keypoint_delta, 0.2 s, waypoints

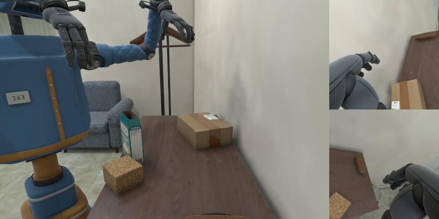R -228 22 547, 0 100 0, 66 0 -75, 96, tips 17 -13 122, 29 106 124, 6 107 125, -18 107 121. L 34 -26 902, 0 100 0, -66 0 75, 96, tips 17 36 108, 32 -129 108, 6 -129 109, -20 -126 108. Camera 387, -1 28 96, 100 4 0

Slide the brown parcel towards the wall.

R500500500500500500500499500 L500500500500500500500500500t500501499i501499498m500498498r499496496
